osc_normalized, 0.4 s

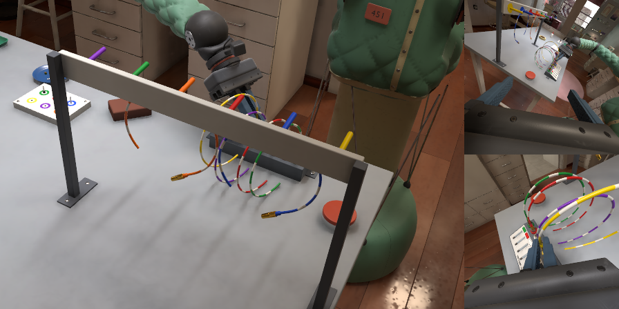R 676 -172 877, 31 72 -62, 92 -38 1, 8. L 698 305 1023, 17 -91 -37, -95 -25 18, 110. Camera 1531 101 1494, -73 -27 -62, -40 91 8

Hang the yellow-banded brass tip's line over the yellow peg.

[0.087, 0.070, 0.506, -0.157, -0.121, -0.333, 1.00, -0.001, 0.002, 0.001, 0.000, 0.000, 0.000, -1.00]
